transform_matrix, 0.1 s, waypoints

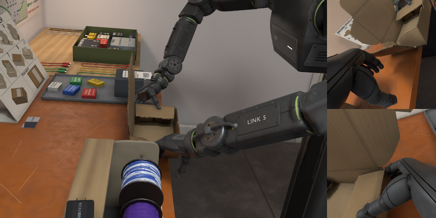R 496 -109 48, -6 84 -54, 96 -10 -27, 81, tips 22 -10 104, 17 82 106, 4 89 105, -10 90 102, -24 88 86. L 440 240 72, 20 -16 -97, -64 73 -26, 57, tips 13 -5 104, 18 -74 105, 4 -74 105, -10 -75 102, -24 -76 91. Base. Camera 535 980 563, -8 -90 -42, -99 5 9
right matrix: 0.276 0.959 -0.063 0.496 0.534 -0.099 0.840 -0.109 0.799 -0.266 -0.539 0.048; gripper: 0.081; thumb: 0.022 -0.010 0.104; index: 0.017 0.082 0.106; middle: 0.004 0.089 0.105; ring: -0.010 0.090 0.102; little: -0.024 0.088 0.086
left matrix: -0.742 -0.640 0.201 0.440 -0.669 0.725 -0.163 0.240 -0.041 -0.256 -0.966 0.072; gripper: 0.057; thumb: 0.013 -0.005 0.104; index: 0.018 -0.074 0.105; middle: 0.004 -0.074 0.105; ring: -0.010 -0.075 0.102; little: -0.024 -0.076 0.091
base: 0.000 0.000 0.000

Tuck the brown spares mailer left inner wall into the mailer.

right matrix: 0.271 0.961 -0.056 0.496 0.535 -0.102 0.839 -0.110 0.800 -0.257 -0.542 0.045; gripper: 0.068; thumb: 0.007 -0.003 0.105; index: 0.017 0.078 0.107; ring: -0.011 0.090 0.102; little: -0.023 0.087 0.086
left matrix: -0.789 -0.571 0.227 0.445 -0.613 0.754 -0.235 0.201 -0.037 -0.325 -0.945 0.096; middle: 0.003 -0.075 0.105
